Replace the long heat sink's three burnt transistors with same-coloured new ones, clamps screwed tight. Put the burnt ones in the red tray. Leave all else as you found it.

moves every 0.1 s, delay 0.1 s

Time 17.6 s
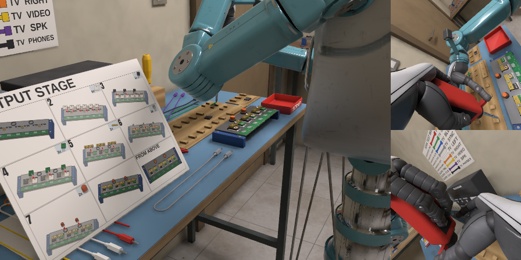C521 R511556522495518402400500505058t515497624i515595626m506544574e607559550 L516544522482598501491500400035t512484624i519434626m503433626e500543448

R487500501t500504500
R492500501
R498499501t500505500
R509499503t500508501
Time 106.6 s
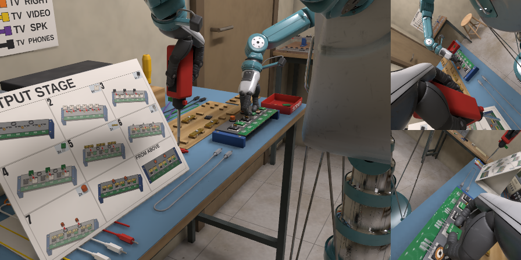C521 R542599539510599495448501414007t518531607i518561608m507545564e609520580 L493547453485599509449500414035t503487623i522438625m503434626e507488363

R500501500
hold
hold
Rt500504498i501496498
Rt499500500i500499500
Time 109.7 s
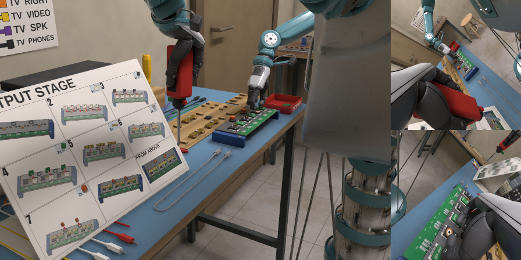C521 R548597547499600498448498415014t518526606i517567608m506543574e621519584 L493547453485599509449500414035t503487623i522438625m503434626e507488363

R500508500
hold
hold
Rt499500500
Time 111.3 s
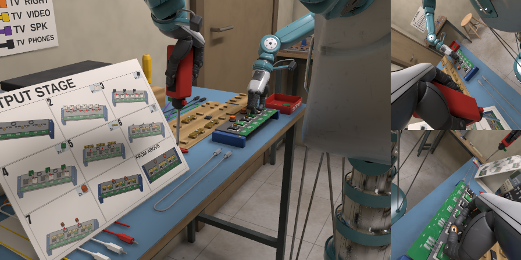C521 R548600547499600498447498415007t518531606i518562608m507543571e620521583 L493547453485599509449500414035t501486623i522439625m503434626e507488363

R500493500m500500497
R500493500m500500497
R500493500
R500492500
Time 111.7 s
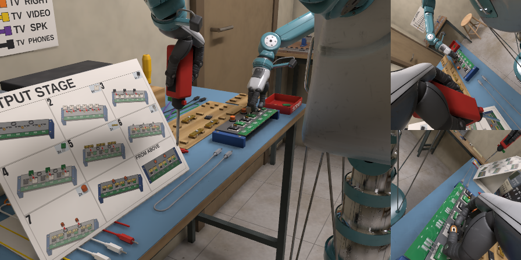C521 R548598547499600498447498415007t518531606i518561608m507544567e621519584 L493547453485599509449500414035t501486623i522439625m503434626e507488363

R500491500
R500494500m500501499
hold
hold
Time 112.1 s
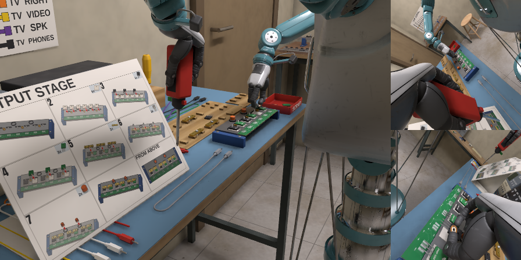C521 R548595547499600498447498415007t518531606i518561608m507544566e621518584 L493547453485599509449500414035t501486623i522439625m503434626e507488363

R505495509503497502500 Lt506475496
R510490518506494504500e512489504
R517491530509491506500e521487505
R522497540512488508500e528490504
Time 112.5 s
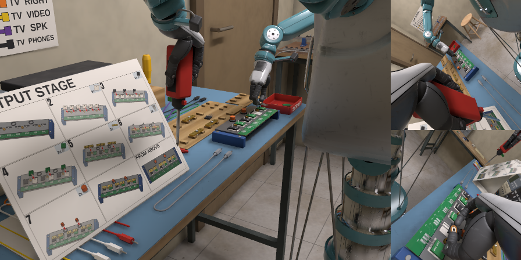C521 R550593551496600502450500413007t518531606i518561608m507545566e624516585 L493547453485599509449500414035t502487623i522439625m503434626e507488363

R525500545514486510500e533493503
R526500545514486510500e534494501
R526499545513486511500e534495499
R526500546512486512500e534496497
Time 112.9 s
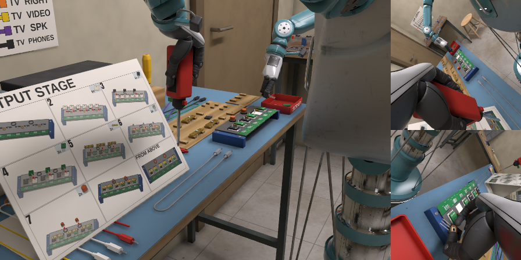C521 R559592570481596519467511406007t518531606i518561608m507545566e637512586 L493547453485599509449500414035t502487623i522439625m503434626e507488363

R526501546512486512500
R524501544512486512500
R520500536509489510500
R515500526506492508500
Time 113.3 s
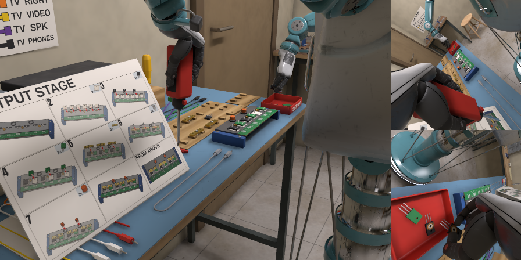C521 R569592589460587529483524404007t518531606i518561608m507545566e651511584 L493547453485599509449500414035t502487623i522439625m503434626e507488363

R507500514504495504500
R502500505
hold
R500500500500501500500
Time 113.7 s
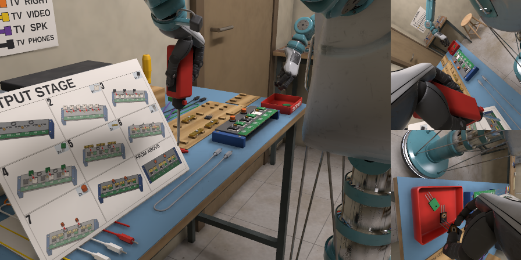C521 R573591596451582530489529405007t518531606i518561608m507545566e655511583 L493547453485599509449500414035t502487623i522439625m503434626e507488363

hold
hold
R500511499
R500521499
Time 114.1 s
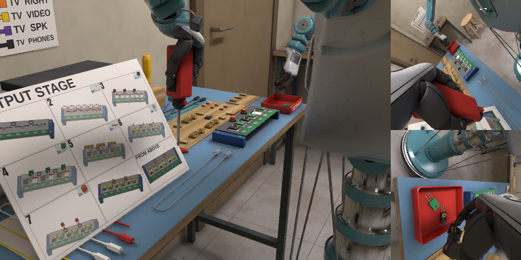C521 R573591596451582531488529405007t518531606i518561608m507545566e655511583 L493547453485599509449500414035t502487623i522439625m503434626e507488363

R500525500
R500523500
R501519500
R501514500i500498499e494504501
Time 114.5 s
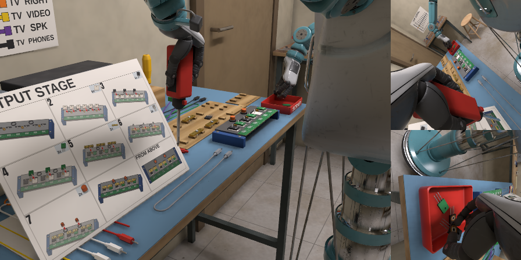C521 R573601596451582531488528405007t518531606i518561608m507545566e652516583 L493547453485599509449500414035t502487623i522439625m503434626e507488363

R500507500t500500499i500499500
Rt500499500i500501500
Rt500498500
Rt500498501i500503500
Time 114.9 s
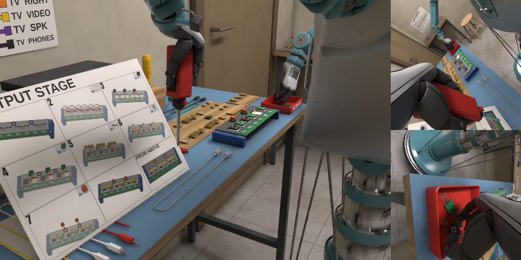C521 R573605596451582531488529405008t518530606i518562608m507545566e650517584 L493547453485599509449500414035t502487623i522439625m503434626e507488363

Rt499497500i499505500m500499504
Rm500499505
Rm500500506
Rm500500505
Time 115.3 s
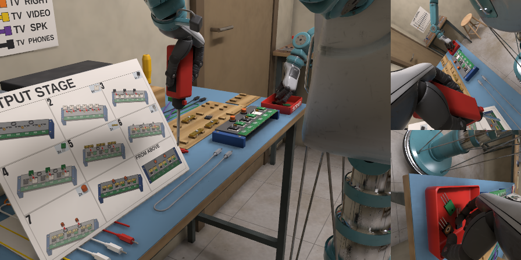C521 R573604596451582531488529405013t517527606i518566608m507544569e650517584 L493547453485599509449500414035t502487623i522439625m503434626e507488363

hold
hold
R500487500
R499473499500501500500
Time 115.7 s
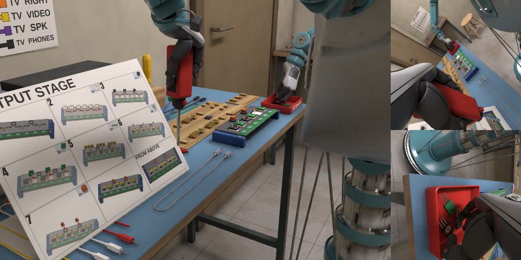C521 R573604596451582531488529405013t517527606i517567608m507544574e650517584 L493547453485599509449500414035t502487623i522439625m503434626e507488363

R491469495498508498500
R481473489496517496500
R470484483494526495500
R464494479493532494500m500500501
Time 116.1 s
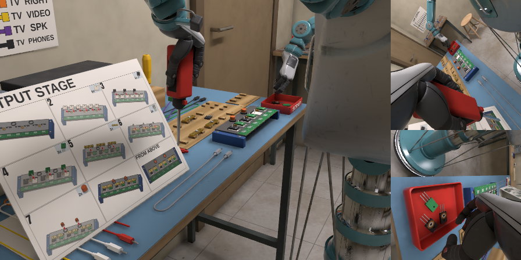C521 R569593594458584534478527406013t517527606i517567608m507544574e652512584 L493547453485598509449500414035t502487623i522439625m503434626e507488363

R462500477491535494500e466496506
R462500478491536496500
R462500478490536497500
R463501478489536498500
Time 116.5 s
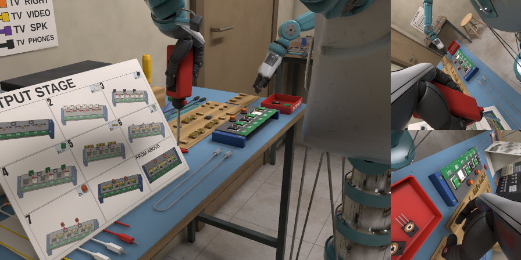C521 R554592585483591539437520425013t517527606i517567608m507543574e639510587 L493547453485599509449500414035t502487623i522439625m503434626e507488363

R462500480489536500500
R463501480490536501500
R464501480490535502500
R464501480490535503500
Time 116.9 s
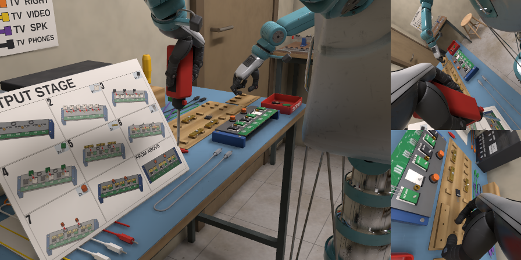C521 R539593576502596528408512463013t517527606i517567608m507543575e625515585 L493547453485599509449500414035t502487623i522439625m503434626e507488363

R464500480490536505500
R465501480491536506500e470521485
R466501480492536507500e469520482
R466503480493535507500
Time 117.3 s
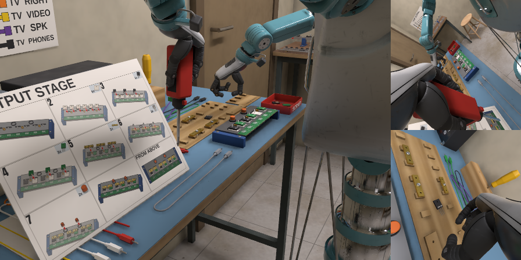C521 R524593567506599512401505512013t517527606i517567608m507543575e612524580 L493547453485599509449500414035t502487623i522439625m503434626e507488363

R470510482495531507500
R477519485496525507500
R487525491498515504500
R496526497
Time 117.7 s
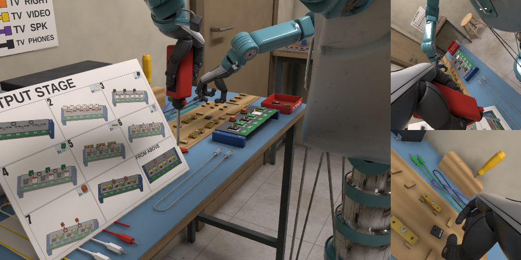C521 R511597559499600502416498553013t517527606i517567608m507544575e600534570 L493547453485599509449500414035t502487623i522439625m503434626e507488363

R500517500
R501507500
hold
hold
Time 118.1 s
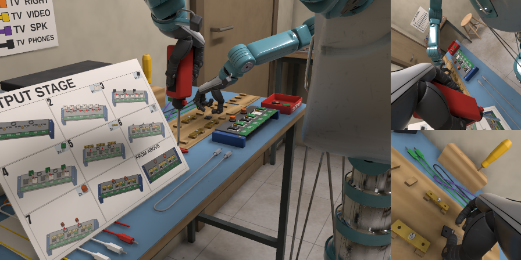C521 R509604559498600501418498558013t517527606i517567608m507544575e598538567 L493547453485599509449500414035t502487623i522439625m503434626e507488363

hold
R500505500
R500510500
R500511500
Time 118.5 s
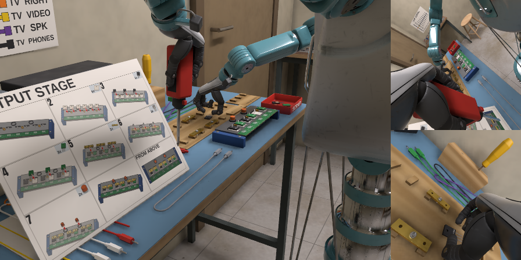C521 R509606558498600501418498557013t517527606i517567608m507544575e598538566 L493547453485599509449500414035t502487623i522439625m503434626e507488363

R500509500
hold
R500502500
hold
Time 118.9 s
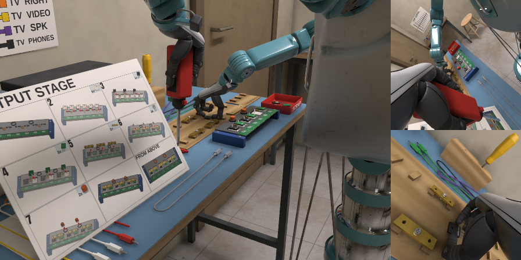C521 R509609559498600501418498557013t517527606i517567608m507544575e598540565 L493547453485599509449500414035t502487623i522439625m503434626e507488363

R500500500t501505500i501494499
hold
Ri500495500
Rt500501500i500495500
Rt499499499i500498499m500500499
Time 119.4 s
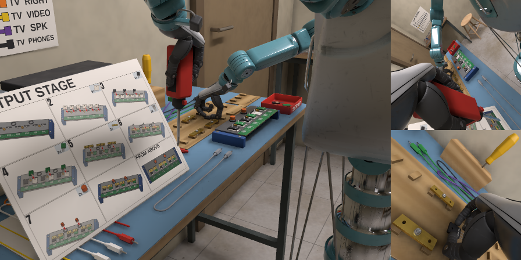C521 R509609558498600501418498557007t518531606i518562608m507543575e598540565 L493547453485599509449500414035t502487623i522439625m503434626e507488363

Rt500502498i501496497m500500497
Rt500506497i501494496
Ri501495497m500500497
R500499500t500506498i501492497m500500497
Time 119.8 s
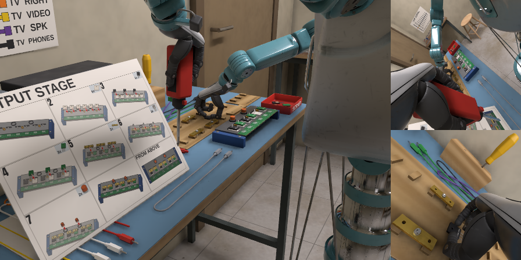C521 R509609558498600501418498557007t518531606i518562608m507544572e598540565 L493547453485599509449500414035t502487623i522439625m503434626e507488363

R500497500m500500497e499496503
R500495501m500500497
R500494501t500506497m500500497
R500491500
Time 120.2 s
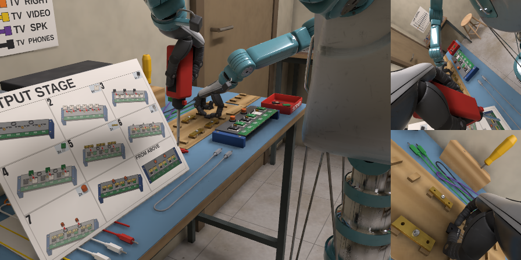C521 R509607559498600502418498557007t518531607i518561608m507544568e597539566 L493547453485599509449500414035t502487623i522439625m503434626e507488363

R500486500m500500497
R500486500
R500492500
Rm500501498
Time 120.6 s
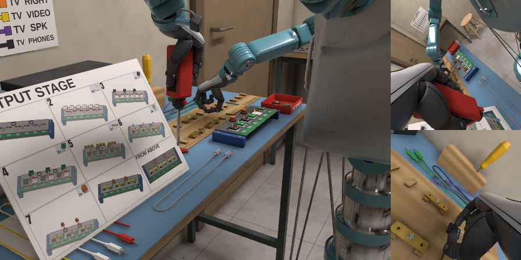C521 R509602559498600501418498557007t518531607i518561608m507544565e598537567 L493547453485599509449500414035t502487623i522439625m503434626e507488363

hold
hold
R501488500 L505499496
R504477501500502500500 L510499491
R511475502500512500500 L513499489
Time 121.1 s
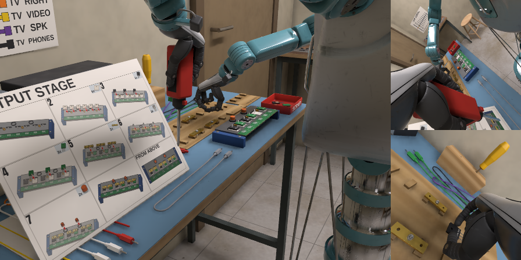C521 R509601559498600501418498557007t518531607i518561608m507545563e598536568 L494547453485599509449500414035t502487623i522439625m503434626e508487363

R517482503499523500500e502498502 L514499489
R522489503499530501500e501503498 L513499490
R525494504499534501500e500507495 L511499491
R527497504499535500500e499510493 L507499495
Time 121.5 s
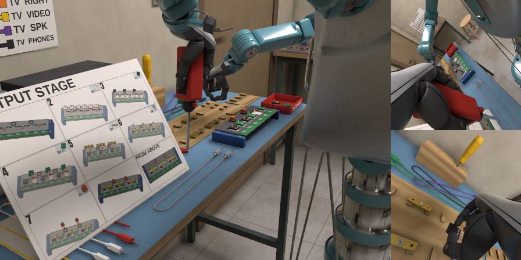C521 R516592560498600501437498578007t518531607i518561608m507545563e600535569 L499547448485598509449500414035t502487623i522439625m503434626e514480360

R527497504500535500500e498510492
R527498504500535500500e498511491
R528498504500535500500e499511491
R528498504500534500500e500510492
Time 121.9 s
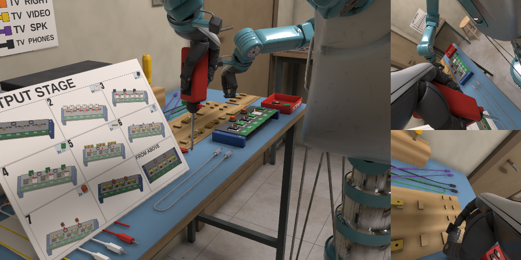C521 R527591561497600501483498599007t518531607i518561608m507545563e599539567 L501547447485598509449500414035t502487623i522439625m503434626e516479359

R526497503500532501500e495493502
R521498503500527500500e491477511
R515498503500521500500e490474511
R509499502500512499500e494484506
